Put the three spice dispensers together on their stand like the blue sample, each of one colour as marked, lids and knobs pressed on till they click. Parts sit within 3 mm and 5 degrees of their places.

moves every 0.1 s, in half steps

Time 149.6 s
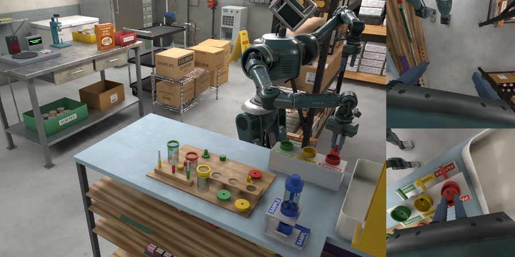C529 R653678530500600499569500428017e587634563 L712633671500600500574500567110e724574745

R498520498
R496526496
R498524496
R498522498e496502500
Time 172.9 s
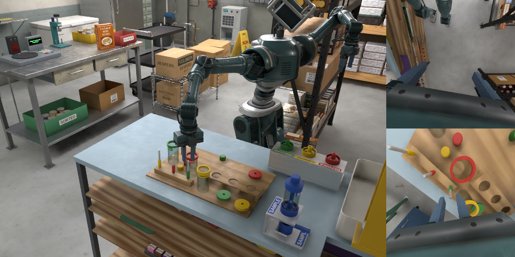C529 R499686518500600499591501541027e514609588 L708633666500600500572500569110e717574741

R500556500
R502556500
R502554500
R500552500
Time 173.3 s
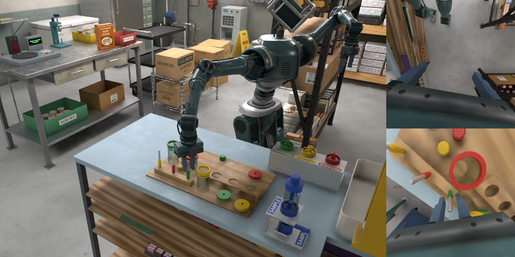C529 R499698518500600499591501540027e516613585 L708633666500600500572500569110e717574741

R500536500
R500518500
hold
hold
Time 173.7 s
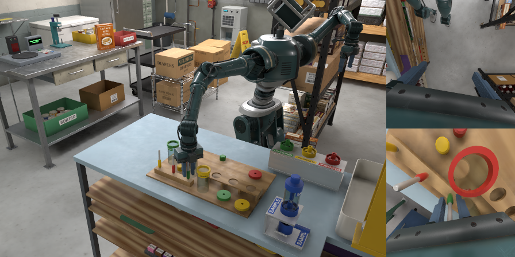C529 R499703518500600499591501541027e518615583 L708633666500600500572500569110e717574741

R500500500500500500497
hold
hold
R500500500500500500497
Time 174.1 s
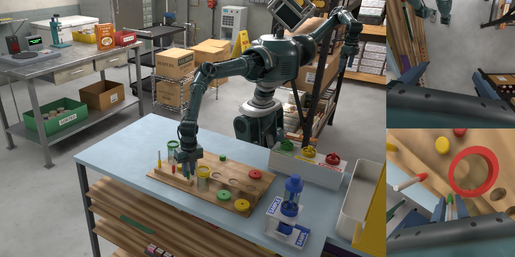C529 R499703518500600499591501541021e518615583 L708633666500600500572500569110e717574741

hold
R500500500500500500497
hold
R500500500500500500497
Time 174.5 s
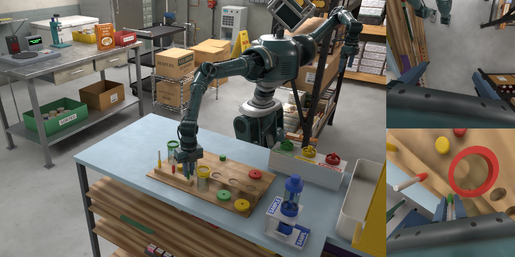C529 R499703518500600499591501541015e518615583 L708633666500600500572500569110e717574741

hold
R500500500500500500497
hold
R500500502500500500497
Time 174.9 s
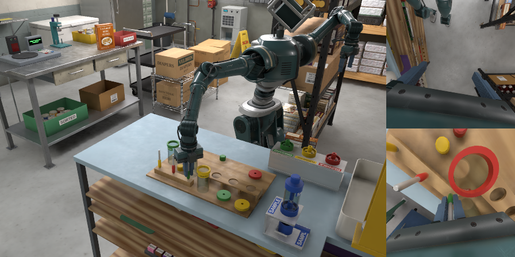C529 R499703518500600498591501541013e518615583 L708633666500600500572500569110e717574741

R500494500
R500464500
R504432502
R527416510500502500500
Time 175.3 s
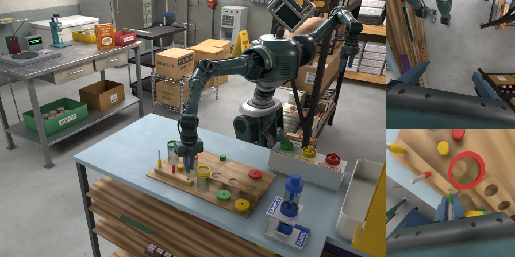C529 R500694518500600499592501540013e516612586 L708633666500600500572500569110e717574741

R553418519500504500500e473468552
R576434528500506500500e477470547
R592452533500508498500
R600462534500508500500
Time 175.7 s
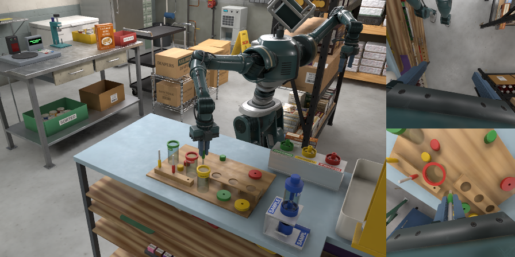C529 R517680524500600498593501536013e511605595 L708633666500600500572500569110e717574741

R602466536500508500500
R602468536502508498500
R602470536502508498500
R604470536502508498500
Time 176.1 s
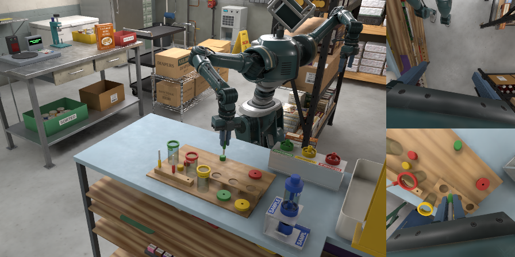C529 R539673532500600498595501530013e510601599 L708633666500600500572500569110e717574741

R604472536500508498500
R604474536500506498500
R604476536502506500500
R604480536502508500500
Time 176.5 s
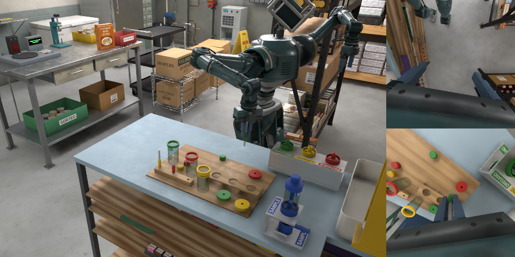C529 R559668539500600499596501526013e512601595 L708633666500600500572500569110e717574741

R606484536500510498500
R606484536500508498500
R606484538502508500500
R606484536502508500500
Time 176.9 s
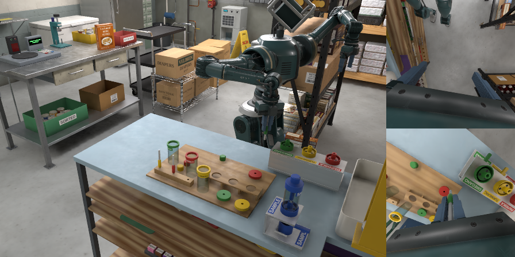C529 R585664548500600499598500520013e517608584 L708633666500600500572500569110e717574741

R604486536500508498500
R604486536500508498500
R600490534500508498500
R578510525500506498500
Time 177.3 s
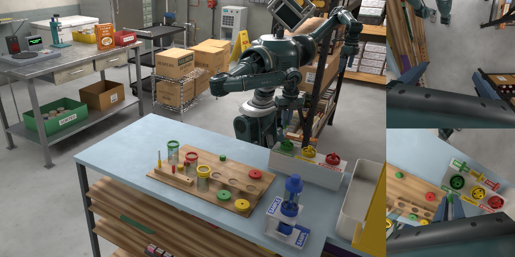C529 R607662555501600499599499514013e532622568 L708633666500600500572500569110e717574741

R547530517500504500500
R521526509e517508489
Re502496498
hold
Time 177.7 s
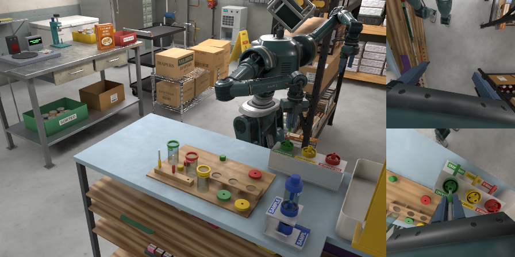C529 R611666557500600499599500513013e538626564 L708633666500600500572500569110e717574741

hold
R502510498502500498500
R502520498
R500522500
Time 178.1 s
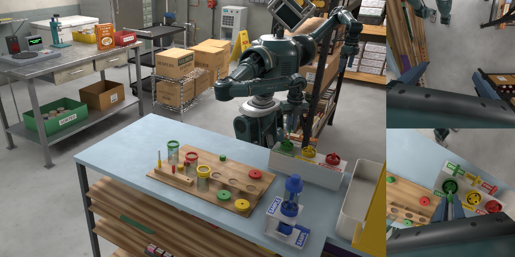C529 R611669556501600500599499513013e538626565 L708633666500600500572500569110e717574741

R500518500
R500518500500498500500
R500522500
R500524500
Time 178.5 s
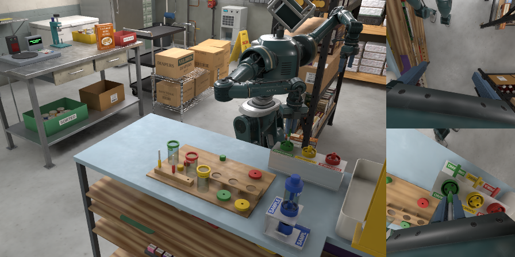C529 R611673556501600500599499514013e537627565 L708633666500600500572500569110e717574741

R500522502
R500512502
R500504500
hold
hold
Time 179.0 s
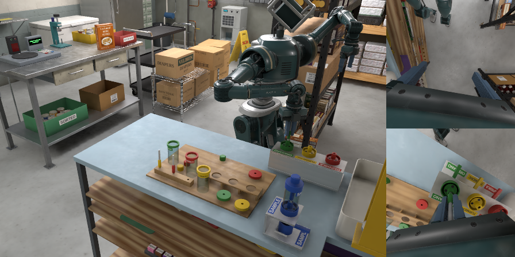C529 R611676557501600500599499514013e537627565 L708633666500600500572500569110e717574741

R500500500500500500512
hold
hold
hold
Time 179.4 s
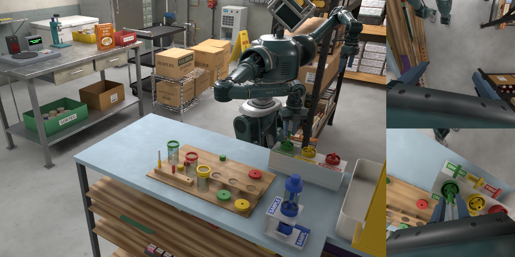C529 R611676557501600500599499514025e537627565 L708633666500600500572500569110e717574741

R500482500
R500450498
R500420498
R498400498
